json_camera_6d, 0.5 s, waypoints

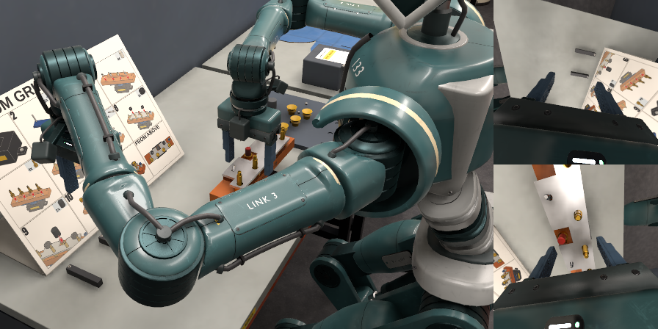R 4 -6 1025, 0 80 59, 87 30 -40, 77. L -242 44 822, -2 81 59, -87 -30 38, 76. Base. Camera 699, 0 -80 -60
{"right": {"position": [0.004, -0.006, 1.025], "rotation": [0.498, -0.516, 0.697, 0.867, 0.295, -0.400], "gripper": 0.077}, "left": {"position": [-0.242, 0.044, 0.822], "rotation": [-0.485, 0.511, -0.710, -0.874, -0.299, 0.382], "gripper": 0.076}, "base": [0.000, 0.000, 0.000]}

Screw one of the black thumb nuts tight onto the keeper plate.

{"right": {"position": [0.009, -0.054, 1.027], "rotation": [0.400, -0.545, 0.737, 0.917, 0.237, -0.322], "gripper": 0.076}, "left": {"position": [-0.242, 0.044, 0.822], "rotation": [-0.485, 0.511, -0.710, -0.874, -0.300, 0.382], "gripper": 0.076}, "base": [0.000, 0.000, 0.000]}
